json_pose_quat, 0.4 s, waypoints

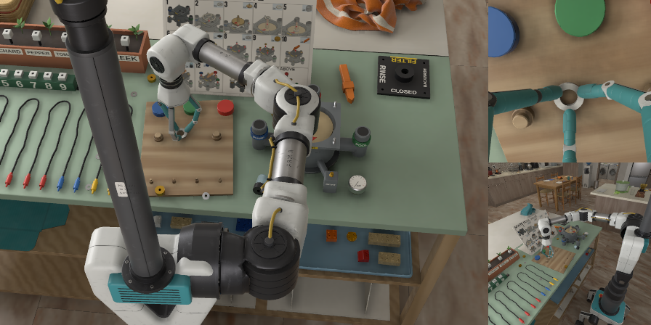R 615 46 22, 0 0 -100, -62 -78 0, 22, tips 0 -16 198, 15 8 199, -16 10 198. Base. Camera -456 -204 1411, 57 4 -82, 4 -100 -2
{"arm": {"position": [0.615, 0.046, 0.022], "rotation": [0.002, 0.945, -0.328, 0.001], "gripper": 0.022, "thumb": [0.000, -0.016, 0.198], "index": [0.015, 0.008, 0.199], "middle": [-0.016, 0.010, 0.198]}, "base": [0.000, 0.000, 0.000]}

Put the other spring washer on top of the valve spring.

{"arm": {"position": [0.615, 0.046, 0.034], "gripper": 0.007, "thumb": [0.000, -0.009, 0.196], "index": [0.004, 0.002, 0.195], "middle": [-0.005, 0.002, 0.195]}}
